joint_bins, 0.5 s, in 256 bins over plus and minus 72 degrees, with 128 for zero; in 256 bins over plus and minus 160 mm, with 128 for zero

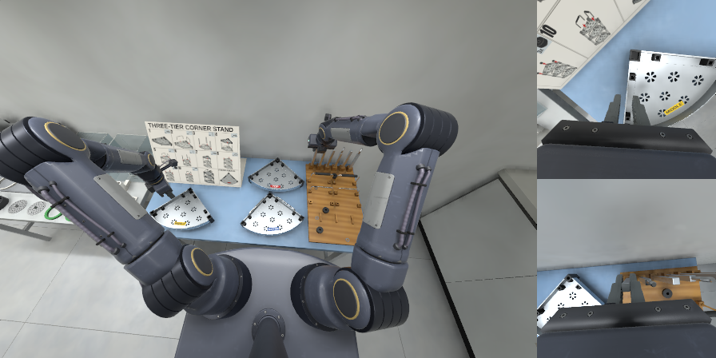R joints -9 49 -8 83 -33 27 27, 645 -174 155, 43 0 -91, 0 -100 0, 11. L joints 37 35 -3 98 -23 37 -67, 391 473 81, 0 0 -100, -71 -71 0, 20. Torso joints 523. Base. Camera 44 7 784, 55 4 -84, 8 -100 0

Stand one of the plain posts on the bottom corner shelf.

119 113 131 145 126 129 126 1 128 128 128 128 128 128 128 47 128 128 128 128
